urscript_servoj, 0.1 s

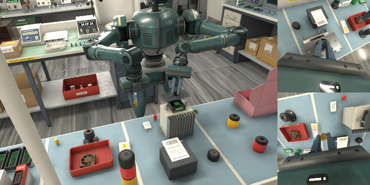R joints 91 27 -80 67 -94 101 -155, 576 -184 233, 0 -1 -100, -25 97 -1, 21. L joints 92 29 -93 113 -127 68 66, 509 8 218, 59 -28 -75, -43 -90 0, 15. Torso joints 405. Base. Camera 1288 -219 756, -83 6 -55, 11 99 -5
servoj([1.5885, 0.4759, -1.3877, 1.1639, -1.6374, 1.7594, -2.7073]) # right
rq_move(207) # right
servoj([1.5983, 0.5093, -1.6189, 1.9636, -2.2099, 1.1792, 1.1479]) # left
rq_move(221) # left
set_torso([0.405])
set_base([0.000, 0.000, 0.0000])

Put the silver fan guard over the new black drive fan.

servoj([1.5896, 0.4758, -1.3872, 1.1634, -1.6367, 1.7605, -2.7079]) # right
rq_move(255) # right
servoj([1.5849, 0.5048, -1.6191, 1.9057, -2.2087, 1.1438, 1.1039]) # left
rq_move(255) # left
set_base([0.000, 0.000, -0.0001])
